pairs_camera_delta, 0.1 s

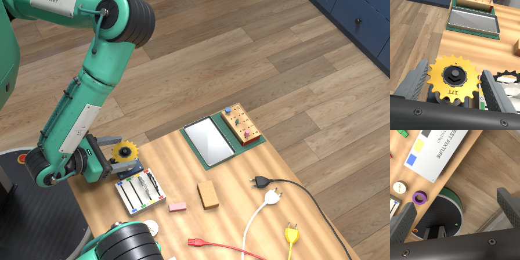R -95 276 704, -8 55 83, -25 80 -55, 110. L -183 57 1081, 72 -12 68, 52 73 -43, 71. Camera 1019, 7 -55 -83

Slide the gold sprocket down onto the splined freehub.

R: position x=+0 y=+0 z=+0 rotation rx=-0.1 ry=+0.0 rz=+0.0 | L: position x=+0 y=+2 z=+2 rotation rx=+0.0 ry=-0.1 rz=-0.2 grip=-10
